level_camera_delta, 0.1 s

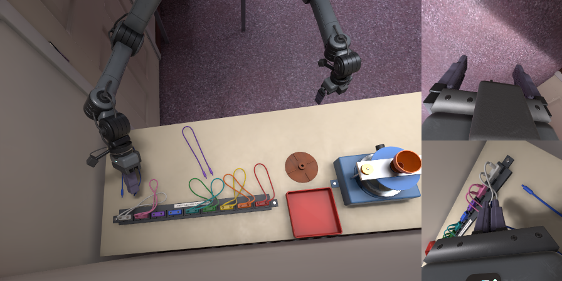R -348 794 153, 6 68 -73, -76 51 40, 6. L 374 1009 566, 0 100 0, -90 0 -44, 94. Base. Camera 1638, -12 93 35, 99 12 0

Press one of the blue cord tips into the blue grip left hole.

R529495495506537463494 L501500500 B500500500
